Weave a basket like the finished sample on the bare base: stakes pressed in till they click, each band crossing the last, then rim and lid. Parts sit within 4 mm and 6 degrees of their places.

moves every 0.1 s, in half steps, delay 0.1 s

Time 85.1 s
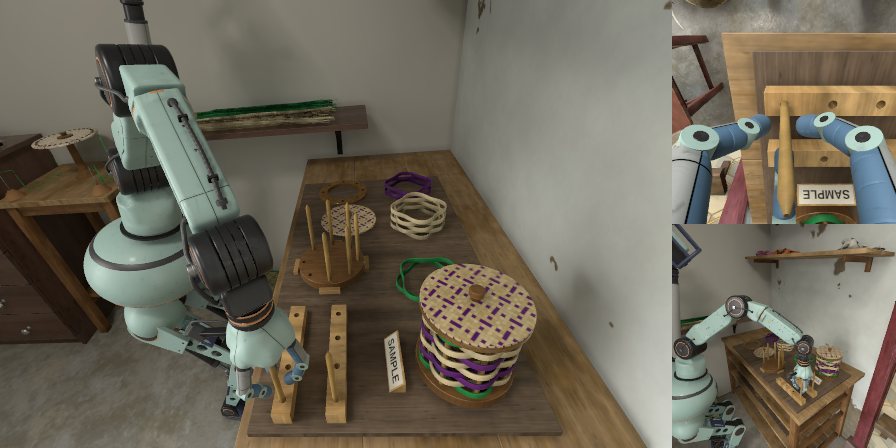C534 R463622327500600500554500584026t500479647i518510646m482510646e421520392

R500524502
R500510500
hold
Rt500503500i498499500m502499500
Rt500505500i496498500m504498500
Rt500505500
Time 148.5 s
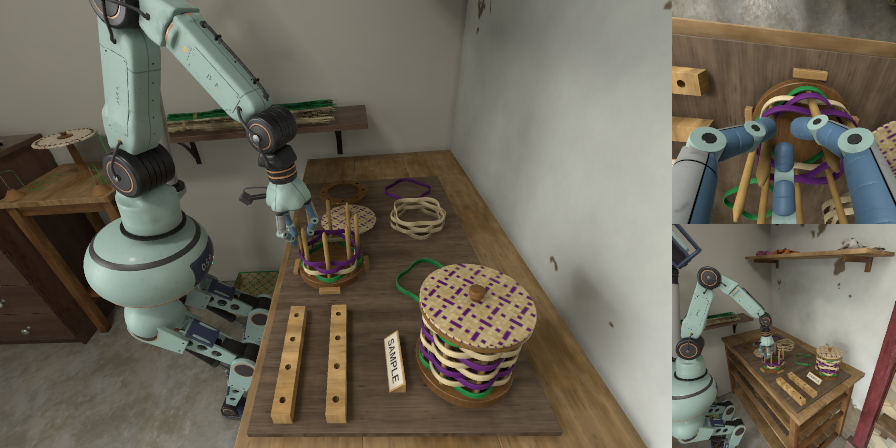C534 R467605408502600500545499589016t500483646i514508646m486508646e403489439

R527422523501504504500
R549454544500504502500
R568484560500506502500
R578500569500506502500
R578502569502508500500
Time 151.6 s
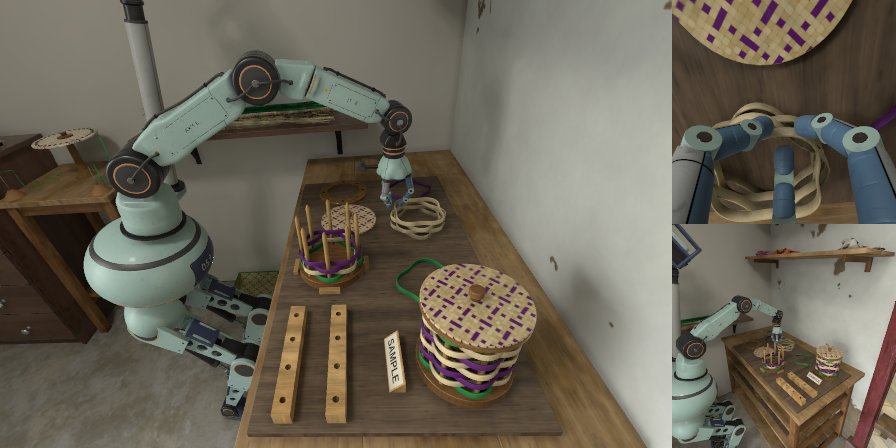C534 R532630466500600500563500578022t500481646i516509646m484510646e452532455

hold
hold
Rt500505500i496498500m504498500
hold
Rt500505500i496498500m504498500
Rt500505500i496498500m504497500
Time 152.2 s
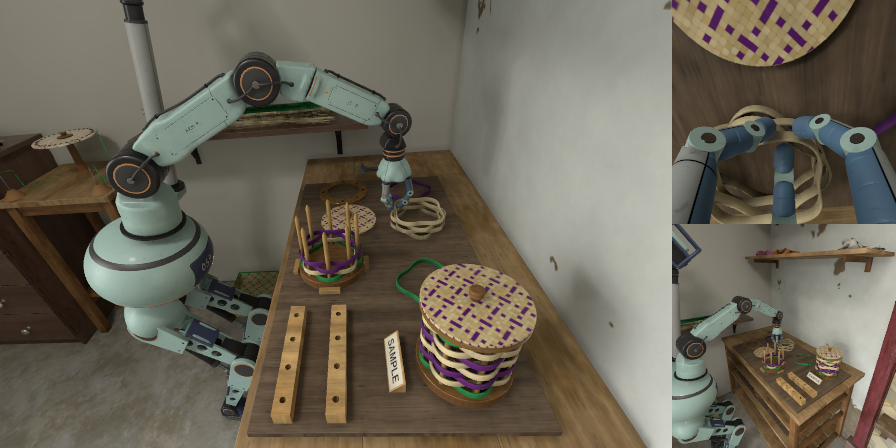C534 R532630466500600500563500578014t500485646i513508647m487508647e452532455

Rt500504500i496498500m504497500
Rt500505500i496497500m504497500
Rt500505500i496497500m505497500
Rt500499500i495497500m501500500
Ri495498499m500500499
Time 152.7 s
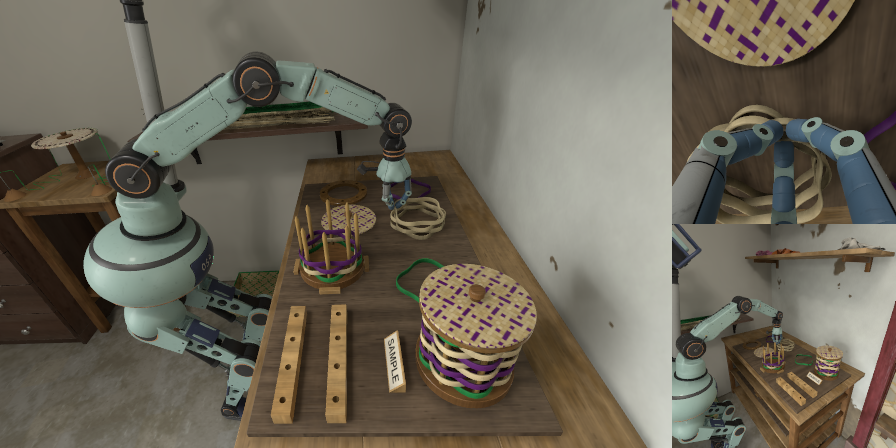C534 R532630466500600500563500578004t500491647i509504647m490506648e452532455

Rt500505498i495498497m507495496
Rt500511496i490495493m513492493
Rt500514493i486492489m518490489
hold
Ri487493491
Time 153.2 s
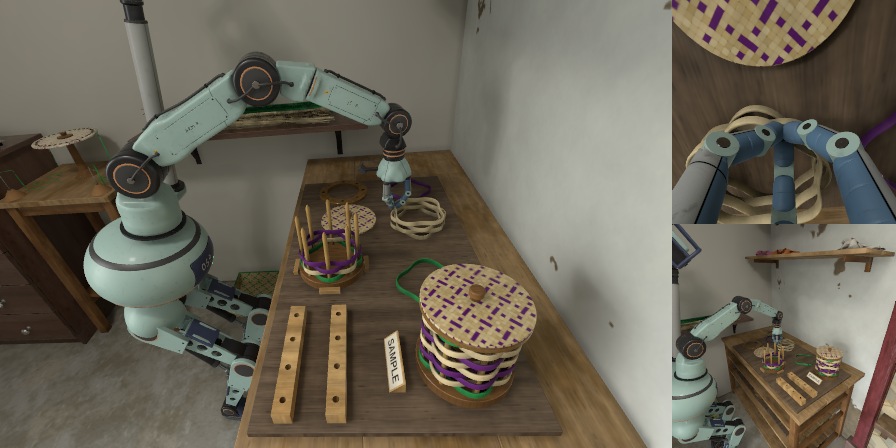C534 R532630466500600500563500578000t500493646i506503645m491505647e452532455

Rm516490490
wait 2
R500490500
R498478498
R486462490500496500500
R474450479502490500500
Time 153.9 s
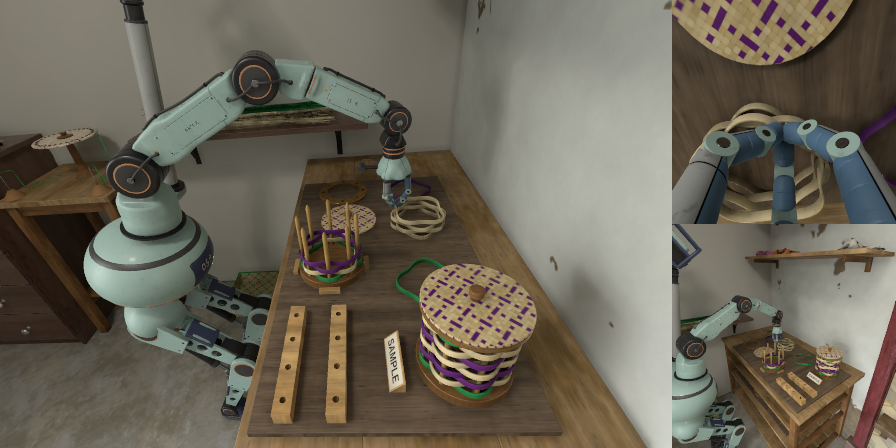C534 R531627466500600500563500578000t500493646i506503645m491505647e450529455

R454442464502486500500
R442440452500482498500
R437438445500478498500
R434438443500476500500
R435440445500478500500
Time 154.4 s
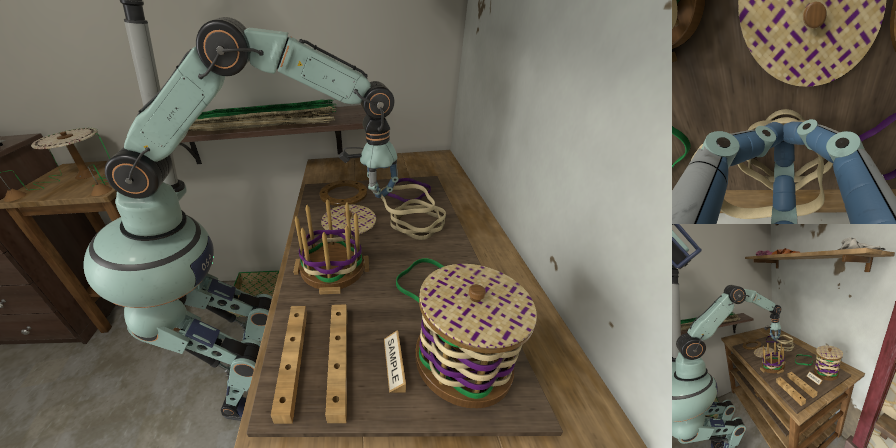C534 R517610454502600501549498587000t500493646i506503645m491505647e435509448

R433442446500478500500
R432446444500476500500
R430452440500476500500
R427464437498476500500
R422474433498474500500
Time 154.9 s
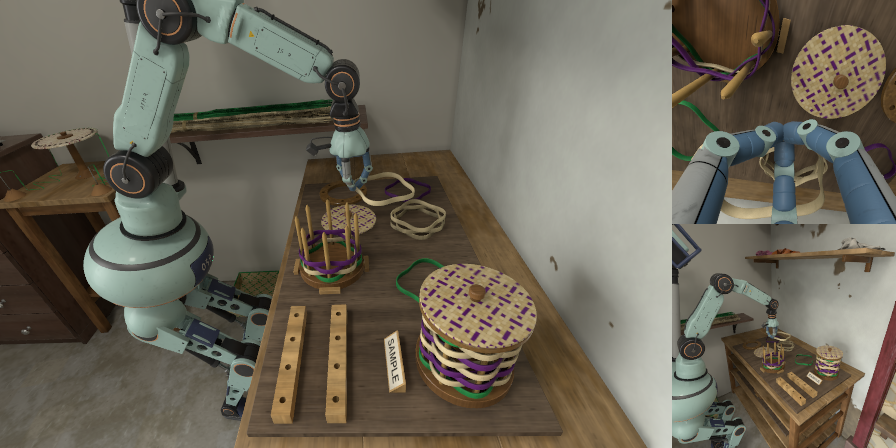C534 R498596438503600502528497596000t500493646i506503645m491505647e415494443

R423486435500472500500
R420494434500472498500
R422498433498474498500
R425500435498474500500
R432502442498476500500
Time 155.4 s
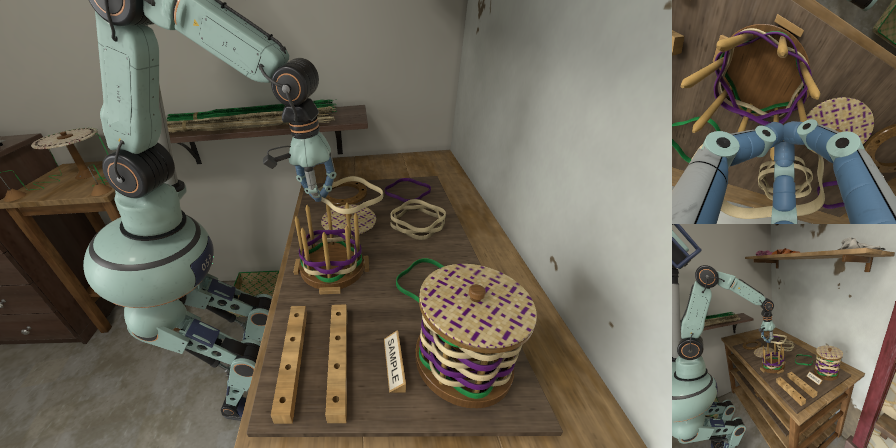C534 R476593420504600503503497600000t500493646i506503645m491505647e400487442

R444504454500482500500
R466508470500488500500
R483512485498494500500
R495510495
hold
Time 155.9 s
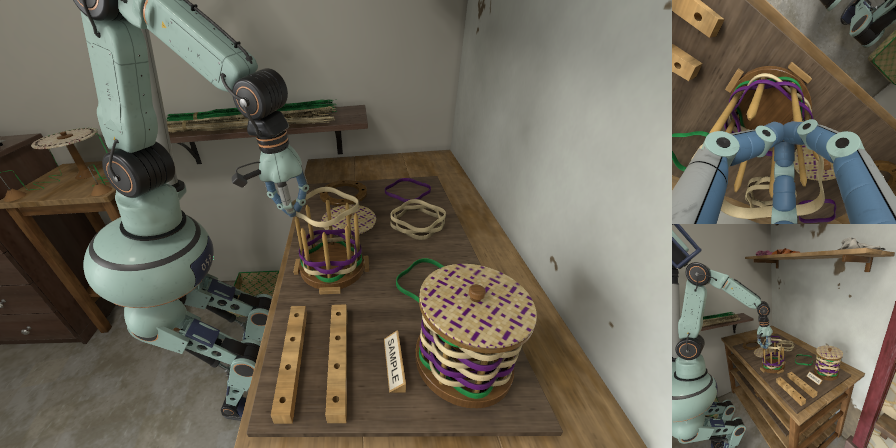C534 R465595411505600503490497599000t500493646i506503645m491505647e396486442

hold
hold
R500502500500502500500
R502508500500504500500
R502518500500504498500
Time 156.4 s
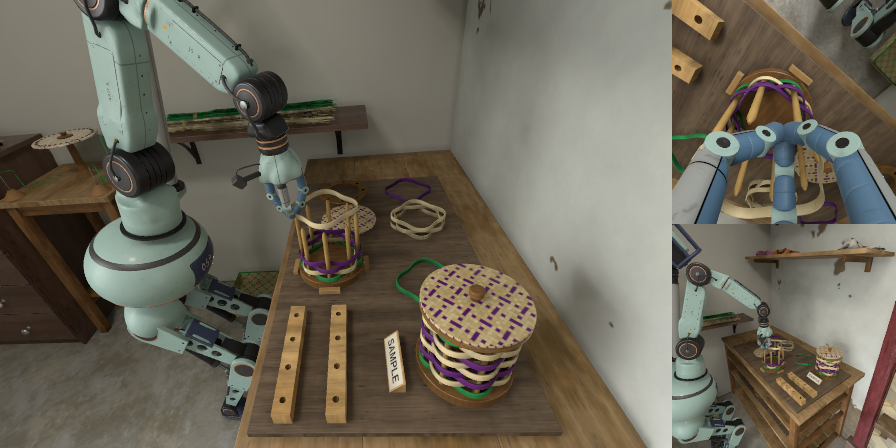C534 R465596411504600503492498600000t500493646i506503645m491505647e397486441

R502526500502504498500
R502528500
R500532498500502500500
R500538500
R500542500
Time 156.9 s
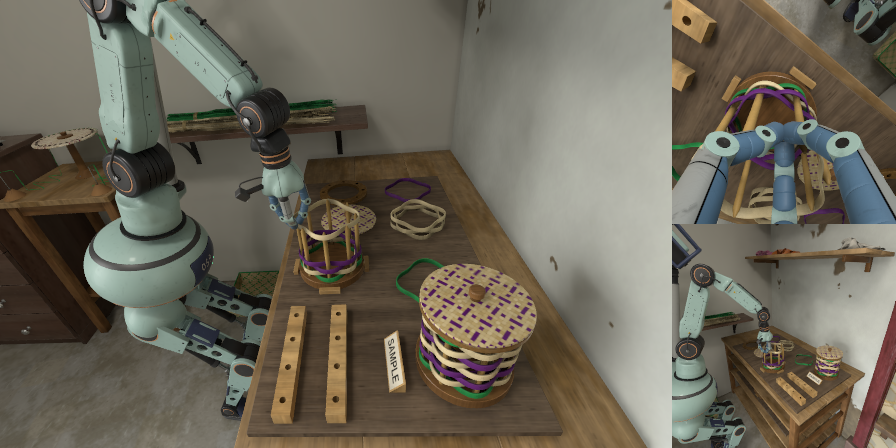C534 R466605411505600503494497600000t500493646i506503645m491505647e401488439

R500550500
R500556500
R500552500
R500542500
R500528500
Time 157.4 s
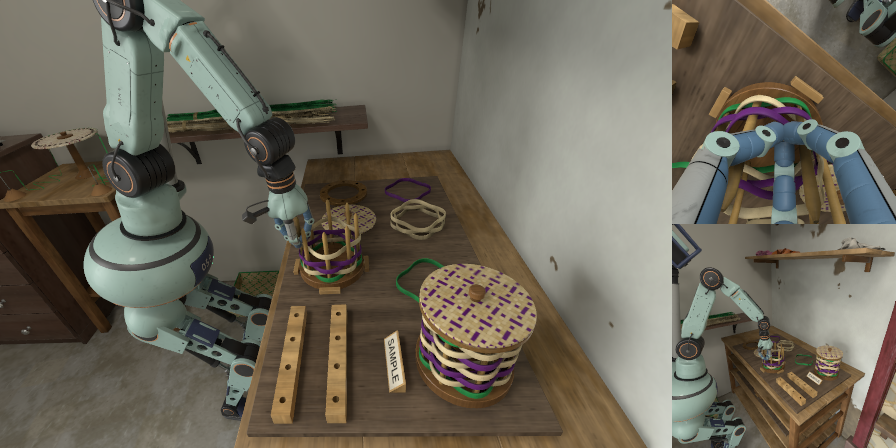C534 R466618411505600503494497600000t500493646i506503645m491505647e409492436

R500518500t500508496i490495494m512492493
R500508500t500503499i497498498m504497498
R500504500t500499500i501501500m499500500
Rt500497500i503502500m497502500
Rt500495499i504502499m496502499
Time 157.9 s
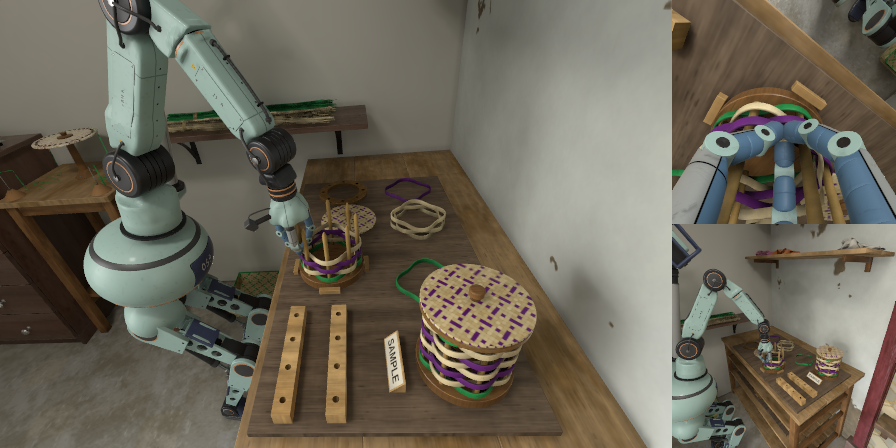C534 R466621411505600503494497600004t500491647i508504646m489507647e411493435

Rt500494500i505503500m495502499
Rt500495500i505503501m497501499
hold
Ri502502501
R500498500m501500500
R500490500
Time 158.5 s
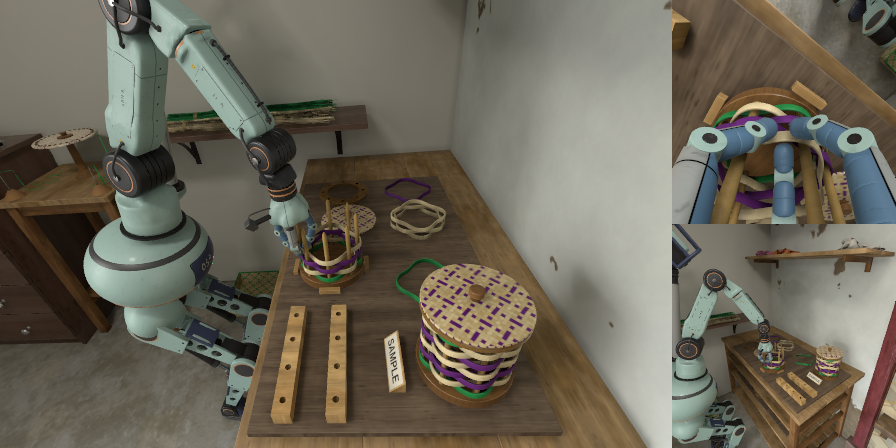C534 R466621411505600503494497600015t500485646i514507646m486508646e411492435

R500478500498500500500
R500454500498500502500
R500434500499500504500
R500414502497500507500
R507406503497498507500t500496500i503502500m497501500
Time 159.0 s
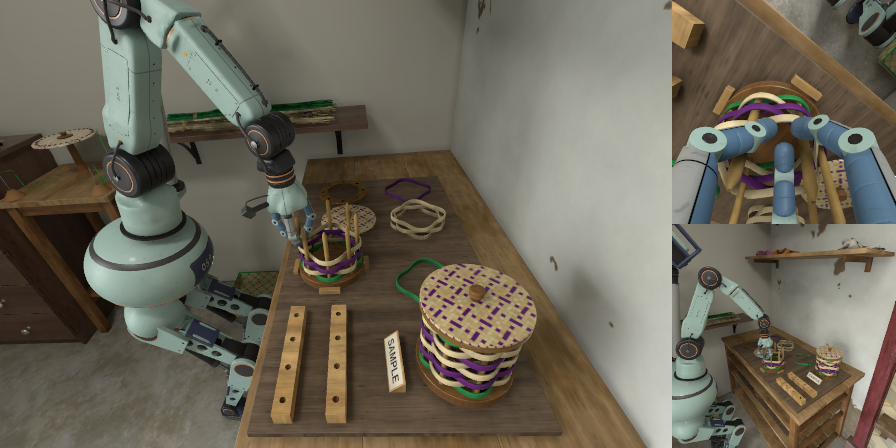C534 R466609411503600502494498600015t500485646i514508646m486508646e403488439

R533424514497496505500
R566452524498494502500
R590478534500490502500
R597494537500490502500
R599500538500490500500
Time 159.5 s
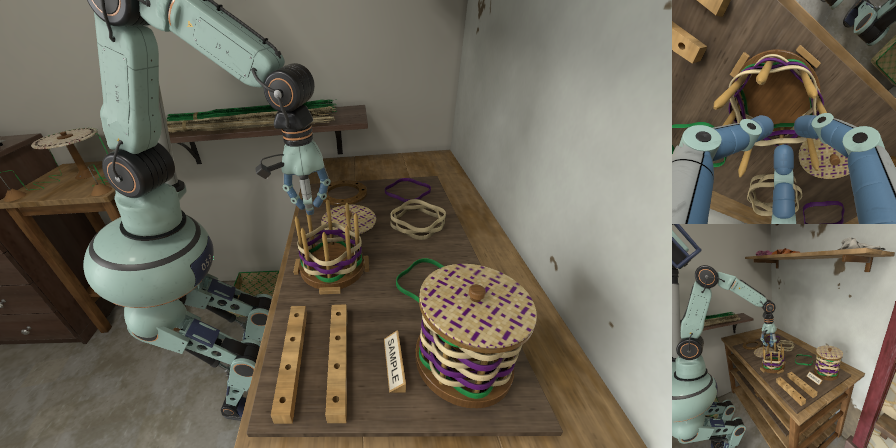C534 R481594417500600500488500599022t500481646i517510646m484509646e409491439

R601502538502490498500
R601504538502490498500
R598510536500490500500
R596522535500490498500
R592534535502490498500
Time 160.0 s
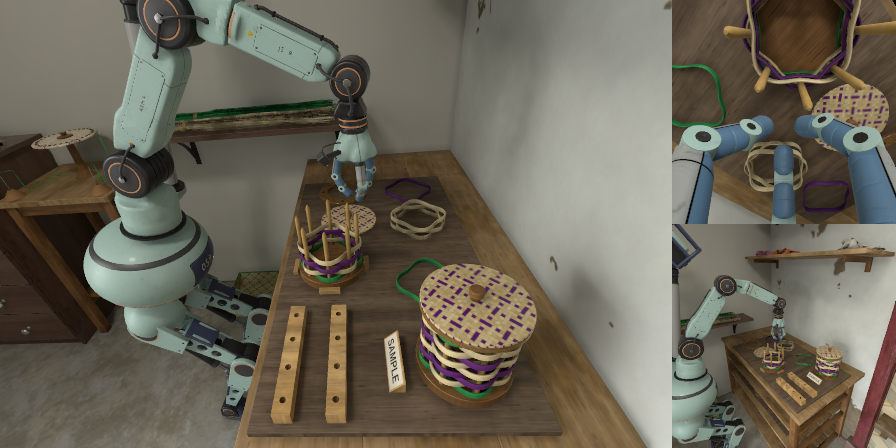C534 R509595427499600500479500598022t500481646i517510646m484509646e430505440

R588546534502490498500
R583558529500490498500
R579566528500492498500
R572570527502492498500
R563564523502494498500
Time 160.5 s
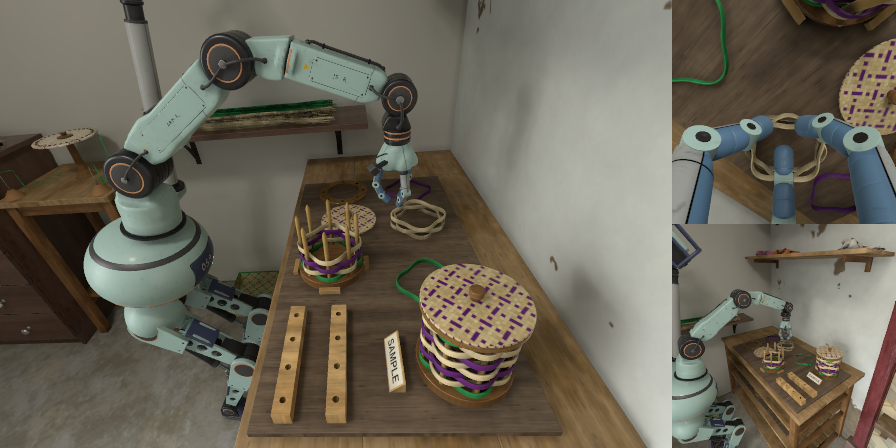C534 R532610436499600500470500596022t500481646i517510646m484509646e450528442

R550554517500496498500
R530540511500496498500
R513526504
R504512499
R500504500
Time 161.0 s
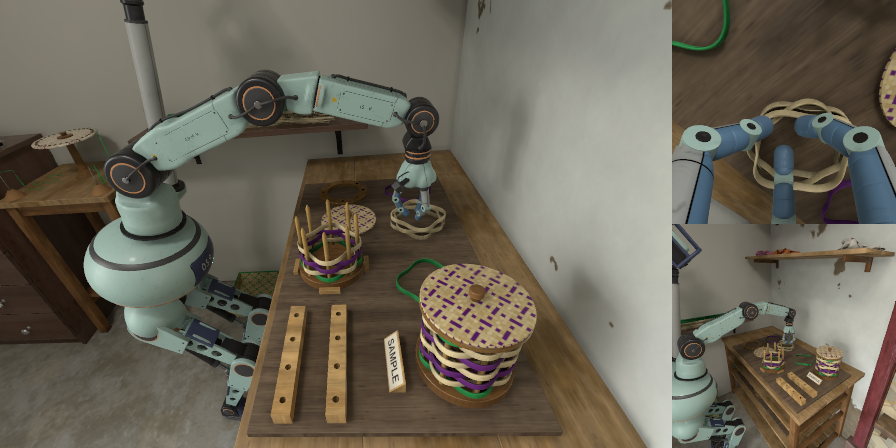C534 R541622439500600500467500594022t500481646i517510646m484509646e456541443

hold
hold
R500510500
R500522500
R500538500
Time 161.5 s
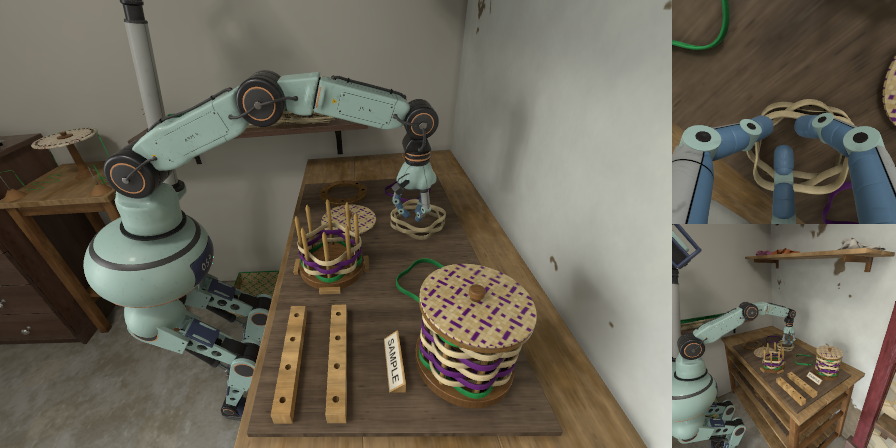C534 R541624439500600500467500594022t500481646i517510646m484509646e457541443

R502548500
R502542498
R500528498
R498514500
hold
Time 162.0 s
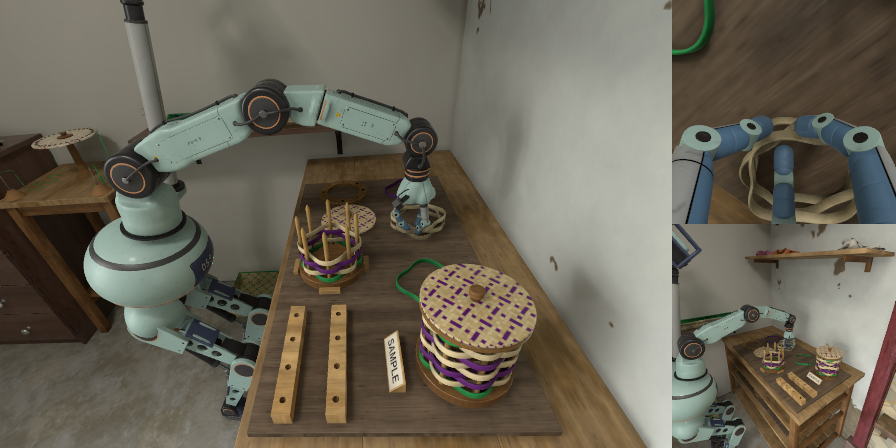C534 R541633439500600500467500594022t500481646i517510646m484509646e458545443

hold
Rt500504500i496498500m504498500
hold
Rt500504500i496498500
Rt500504500i496497500m504498500
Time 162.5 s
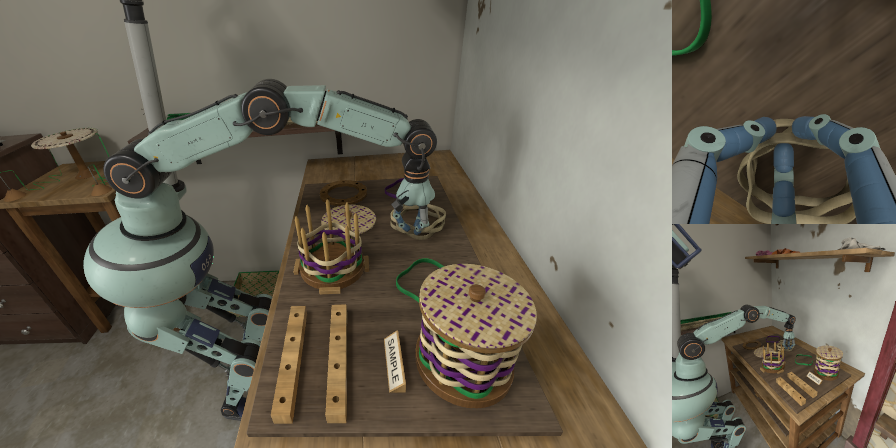C534 R541633439500600500467500594015t500485646i513508647m487507646e458545443

Rt500504500i496497500m504498500
Rt500504500i496497500
Rt500504500i495498500m504498500
Rt500504500i495498500m504498500
Rt500501500i498499499m501499499
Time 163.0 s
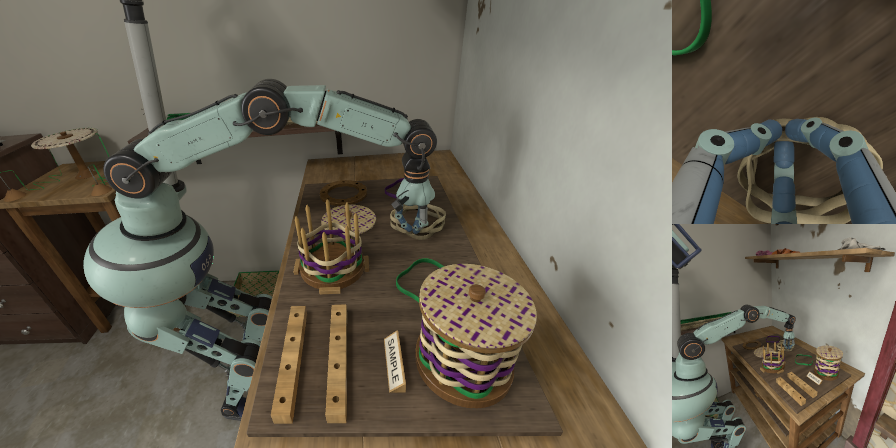C534 R541633439500600500467500594004t500490647i508504648m490506647e458545443

Rt500504498i493497496m506496496
Rt500508495i488494492m512493492
Rt500511494i486493491m515491490
Ri487493491
Rt500509495
hold
